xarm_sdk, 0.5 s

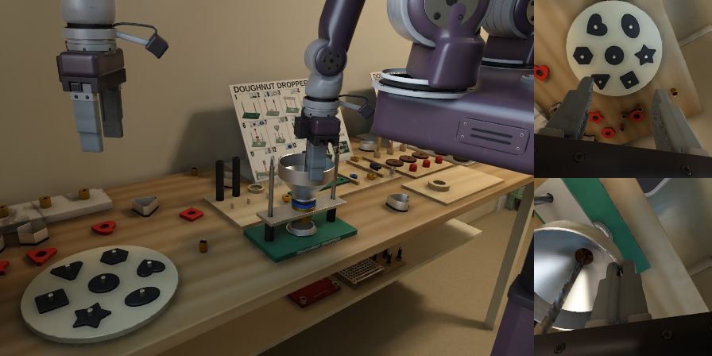R 279 114 177, 0 0 -100, -83 56 0, 4. L 406 480 296, 0 1 -100, -64 77 0, 61. Base. Camera -169 740 480, 63 -68 -38, -72 -69 3
right.set_servo_cartesian([279.2, 113.8, 176.7, -179.8, 0.1, -124.0])
right.set_gripper_position(36)
left.set_servo_cartesian([405.7, 480.0, 296.2, 179.9, 0.4, -140.4])
left.set_gripper_position(550)
base.move(0.0, 0.0, 0.0)

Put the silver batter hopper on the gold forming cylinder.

right.set_servo_cartesian([279.1, 113.5, 170.7, -179.6, 0.1, -124.0])
right.set_gripper_position(2)
left.set_servo_cartesian([405.6, 479.9, 296.2, 179.9, 0.4, -140.4])
